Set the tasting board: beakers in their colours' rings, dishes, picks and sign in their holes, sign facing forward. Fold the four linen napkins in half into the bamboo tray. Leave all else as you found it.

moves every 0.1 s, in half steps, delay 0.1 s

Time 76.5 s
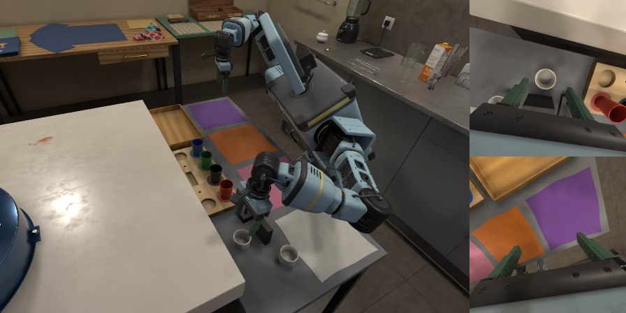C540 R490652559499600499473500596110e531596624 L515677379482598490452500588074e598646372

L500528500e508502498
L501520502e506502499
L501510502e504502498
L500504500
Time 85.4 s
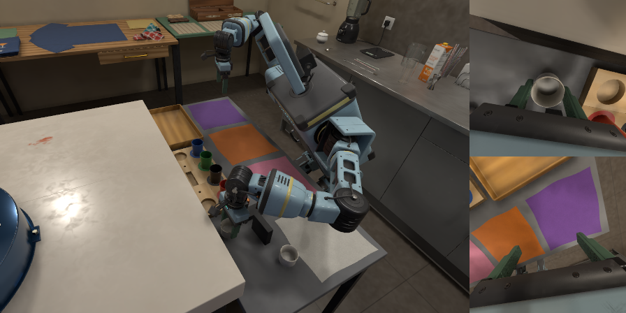C540 R490652559499600499473500596110e531596624 L504695388491599495452500588057e585648375

L498486501
L498490501
L498492501
hold
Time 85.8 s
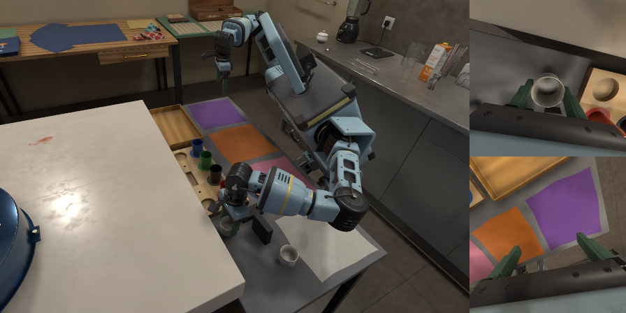C540 R490652559499600499473500596110e531596624 L504692388491599495452500588057e584647375

hold
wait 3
L497496503
L494490505
L491486509
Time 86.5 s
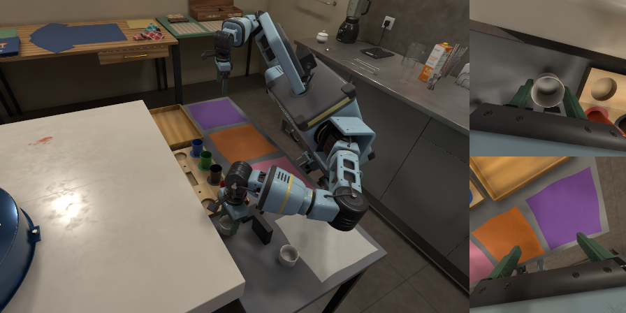C540 R490652559499600500473500596110e531596624 L503692389491599495452500588057e583647375

L489484514
L483484521
L478488528
L476494533
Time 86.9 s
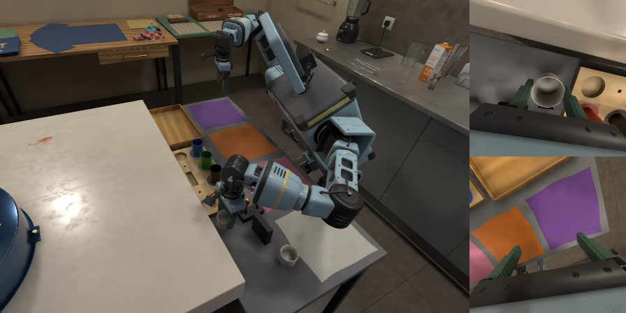C540 R490652559499600500473500596110e531596624 L500688392491599495452500588057e580646376

L475498536
L475500536
L475500536e469488514
L475500536e467492515
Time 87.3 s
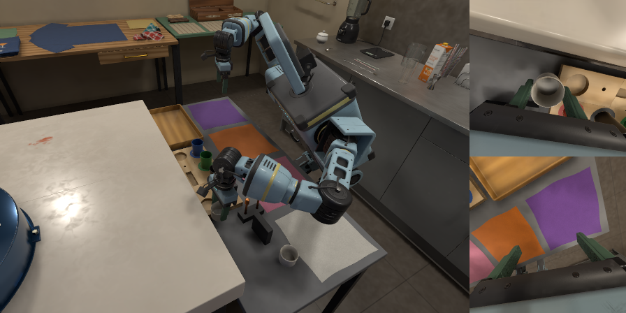C540 R490652559499600500473500596110e531596624 L495688400491599495452500588057e573645379

Re500500500 L475498536e468496517
L476500533
L477498531
L484504527
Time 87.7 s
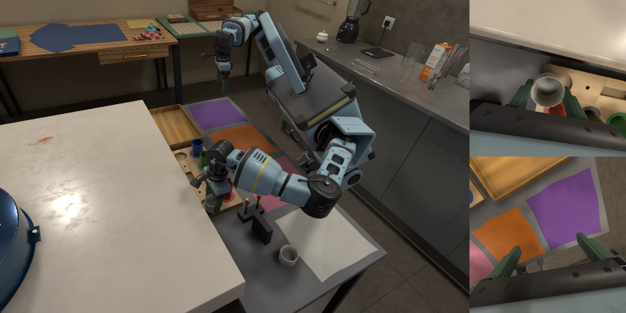C540 R490652559499600499473500596110e532596624 L489688408491599495452500588057e566644382

L484500523
L487500519
L490504516
L493506508
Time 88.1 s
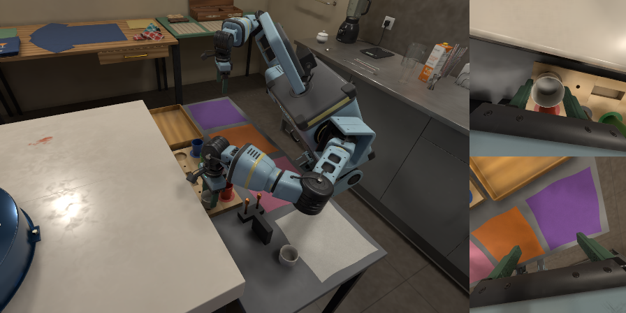C540 R490652559499600500473500596110e531596624 L486688413491599495452500588057e561644385

L497508503
hold
hold
hold
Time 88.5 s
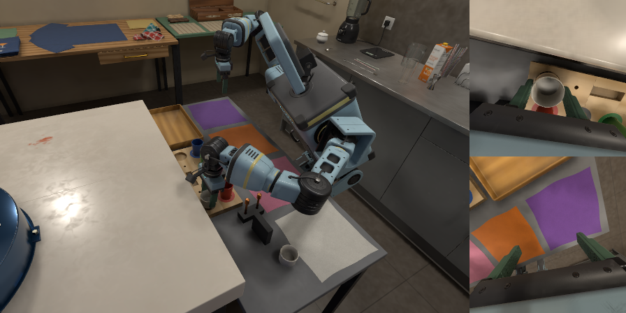C540 R490652559499600499473500596110e531596624 L485689413491599495452500588057e560644385

L500502500
L500504500
L501508502
L501510502
L500510500
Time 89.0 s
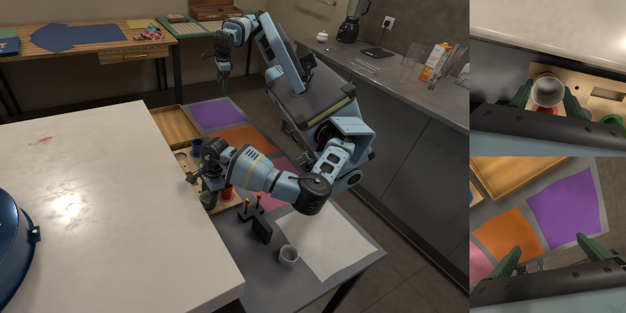C540 R490652559499600499473500596110e531596624 L485690414491599495452500588057e561645385

L500510500
L500512500
L500512500
L500510500
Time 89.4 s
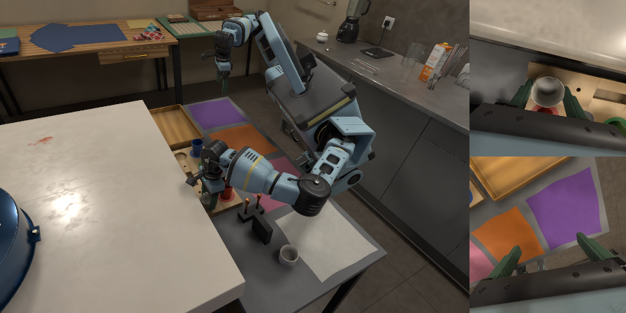C540 R490652559499600499473500596110e531596624 L485693414491599495452500588057e561646385

L500510500
L500510500
L500510500
L500510500
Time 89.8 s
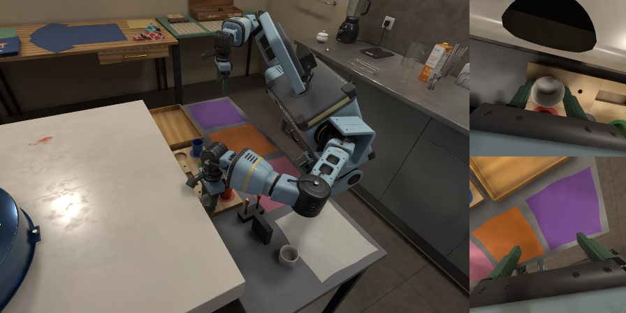C540 R490652559499600499473500596110e531596624 L485695414491599495452500588057e561647385

L500500500
hold
hold
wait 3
L500500500500500500513
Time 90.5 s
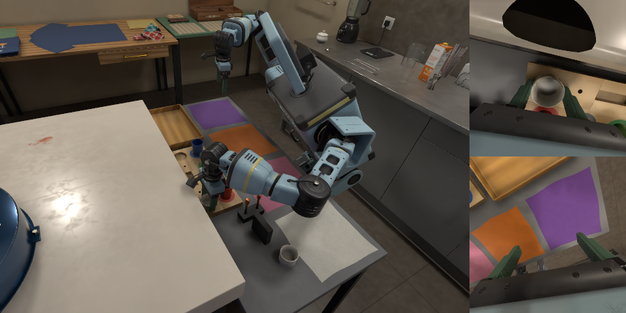C540 R490652559499600499473500596110e531596624 L485695414491599495452500588057e561647385

hold
hold
hold
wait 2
L500490500
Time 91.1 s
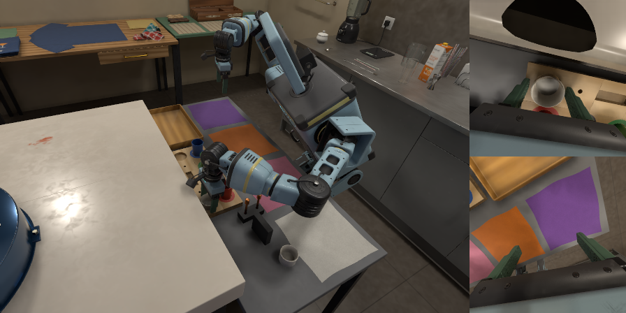C540 R490652559499600499473500596110e531596624 L485695414491599495452500588070e561647385

L501476502
L501462502
L502450499
L507440490
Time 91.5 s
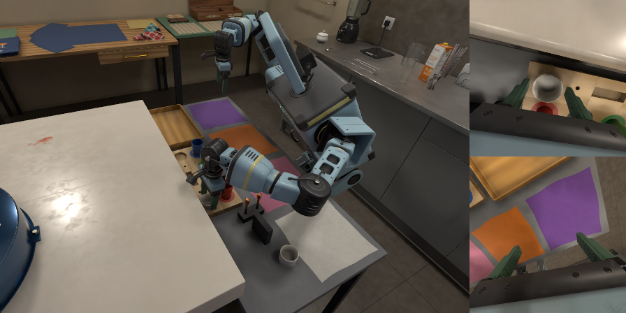C540 R490652559499600499473500596110e531596624 L486690414491599495452500588070e560645385

L514438478
L530452455
L545474435e552492469
L552490426e563498469
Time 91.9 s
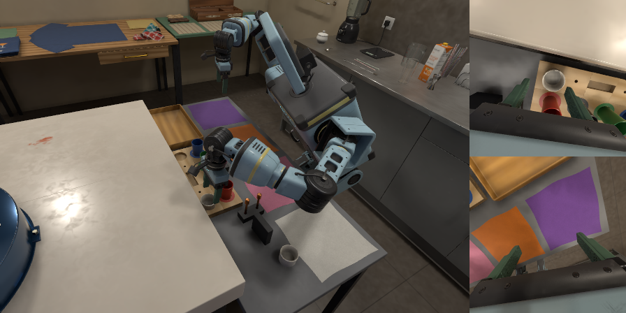C540 R490652559499600499473500596110e531596624 L489678409491599495452500588070e564641384

L553496425e564504471
L558496429e569506473
L561496432
L568496438
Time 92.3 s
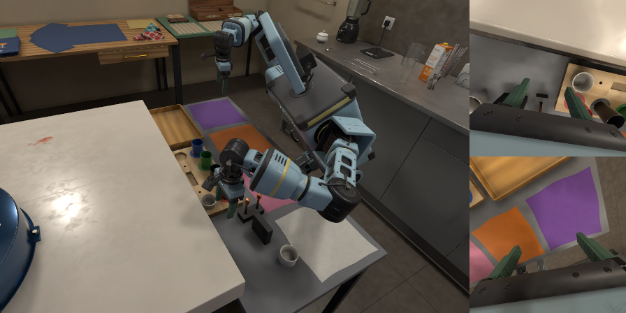C540 R490653559499600499473500596110e531596624 L501676392491599495452500588070e579642377

L573496444
L578496453
L582494458500500500503
L584494462
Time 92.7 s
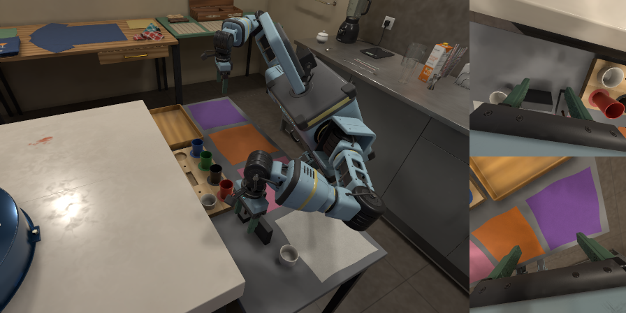C540 R490652559499600499473500596110e531596624 L517675380490599495452500588070e595644373

L585496465
L584496468
L580496468
L574502470
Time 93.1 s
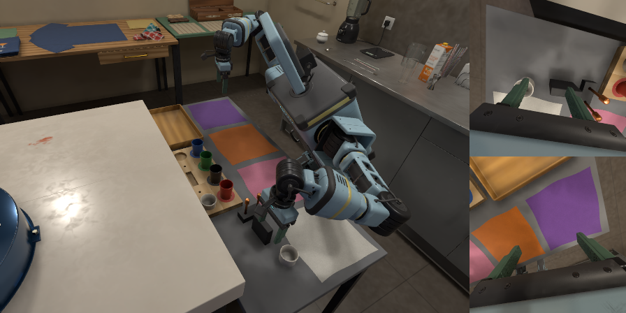C540 R490652559499600499473500596110e531596624 L536674372490599495452500588073e613647372

L563510475
L547524483
L530538488
L515542495
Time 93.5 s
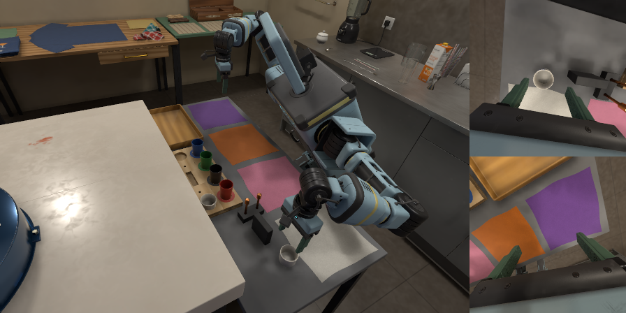C540 R490652559499600499473500596110e531596624 L550676367490599495452500588073e627650375

L505536497
L502526499
L500518500
L500510500
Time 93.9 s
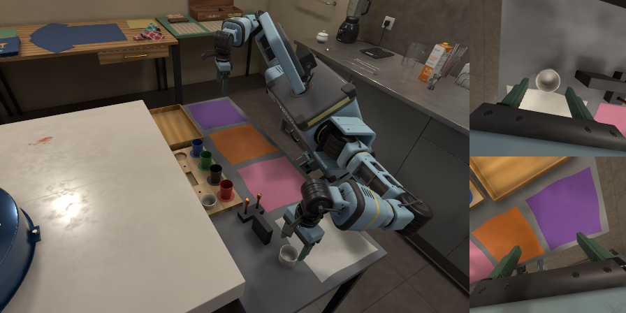C540 R490652559499600499473500596110e531596624 L552684366490599495452500588073e631651376

L500504500
hold
hold
L498508501
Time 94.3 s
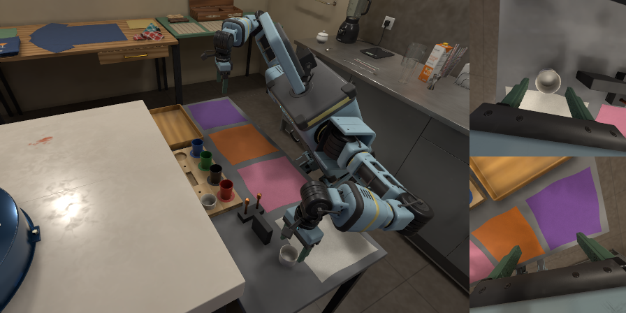C540 R490652559499600499473500596110e531596624 L552686366490599495452500588073e631651376

L498518501500500500497
L498528501
L498534501e502508499
L498534501
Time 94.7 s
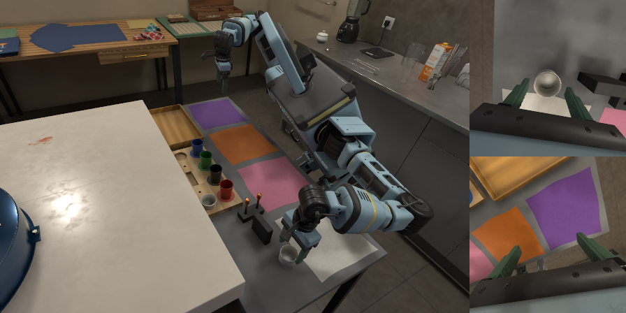C540 R490652559499600499473500596110e531596624 L551690366491599495452500588070e632651376

L498530501
L500524500
L500516500
L500508500
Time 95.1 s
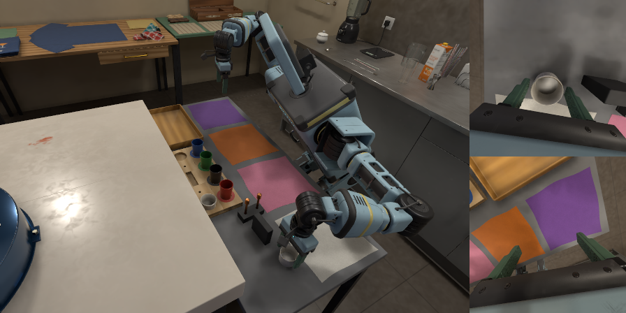C540 R490652559499600499473500596110e532597624 L551696366490599495452500588070e632652376

L500504500
hold
hold
L500500500499500498494
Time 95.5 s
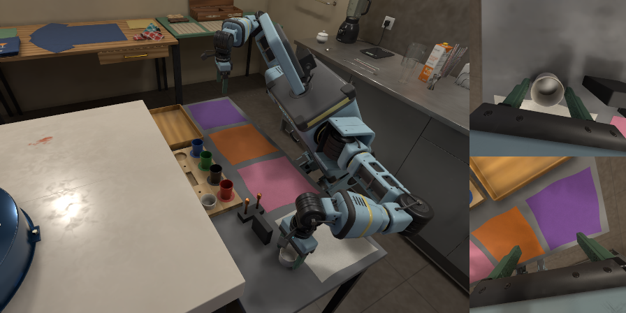C540 R490652559499600499473500596110e532597624 L551697366490599495452500588070e633652376

hold
L500500500500500500494
L500500500500500500494
L500500500500500500494
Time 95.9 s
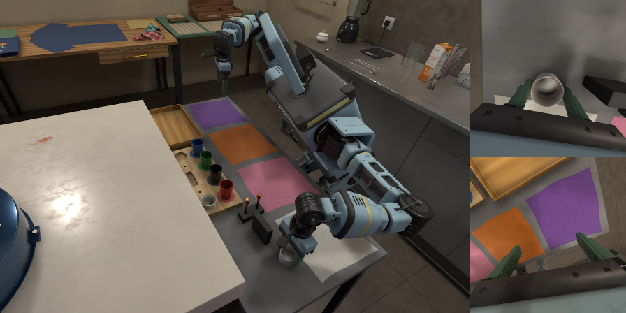C540 R490652559499600499473500596110e532597624 L551697366491599495452500588058e632652376

hold
L500500500500500500494
hold
L500500500500500500494
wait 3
L500492500
L499484498
L494476496
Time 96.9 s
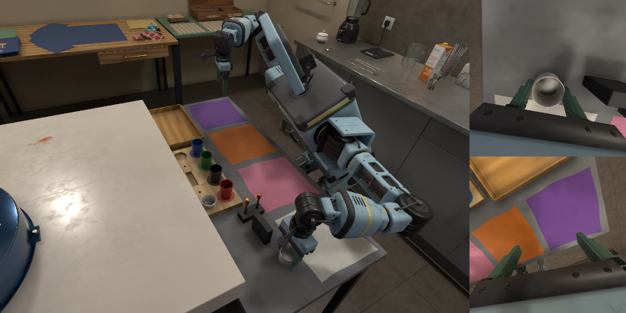C540 R490652559499600499473500596110e532597624 L551697366491599495452500588056e632652376

L487474495
L475480489
L464486484
L453492480
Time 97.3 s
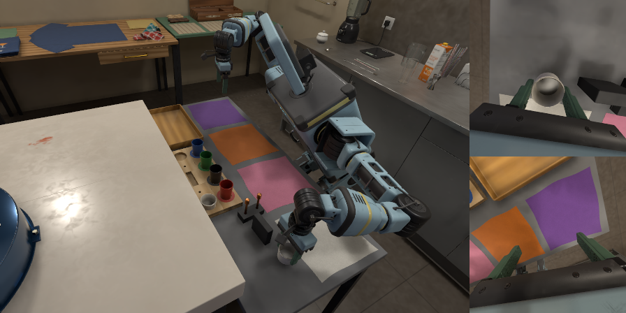C540 R490652559499600499473500596110e532597624 L548692365491599495452500588056e629652375

L445496477
L443496476e442490489
L441496477e441486492
Re500494500 L438496485e440486494
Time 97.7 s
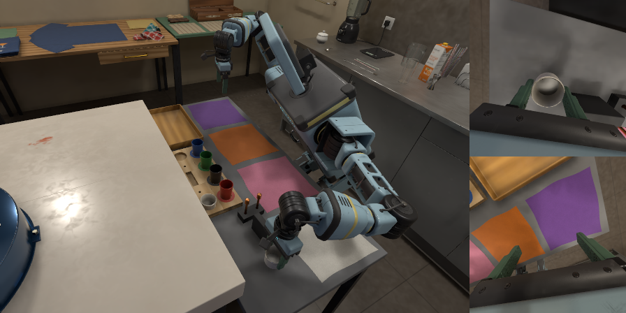C540 R490652559499600500473500596110e532596624 L537690360491600495452500588056e617650373

L436494494e438490495
L438490509e442490498
L442490522
L448490535
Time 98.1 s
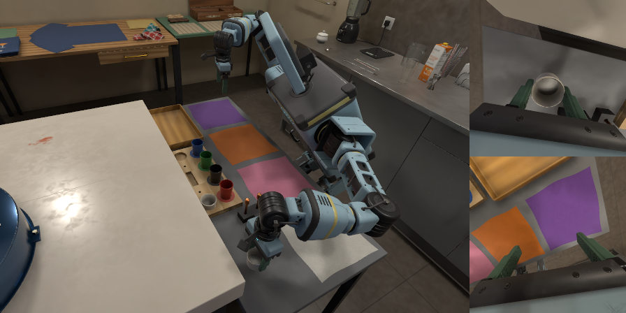C540 R490653559499600500473500596110e532596624 L523689358491600495452500588056e603648372

L455490545
L460490551
L465490553
L468490554
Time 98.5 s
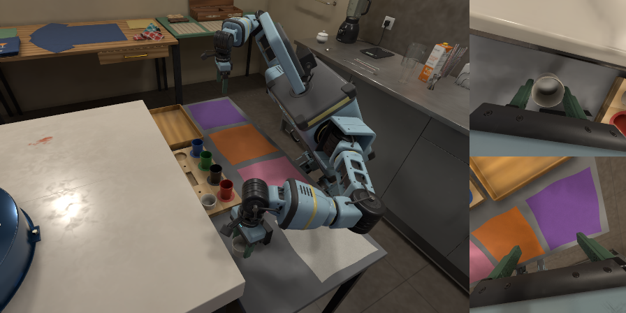C540 R490652559499600500473500596110e532596624 L513687368491599495452501588056e593646373

L467490557
L467490557e464486508
L468490554
L468490554
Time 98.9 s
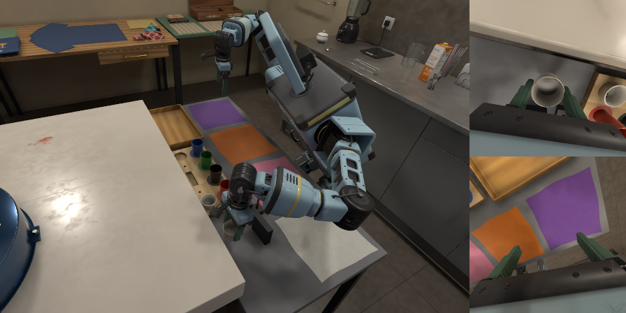C540 R490652559499600500473500596110e532596624 L505685380491599495452501588056e585644375

L466492555
L467492557
L467494557
L467496557
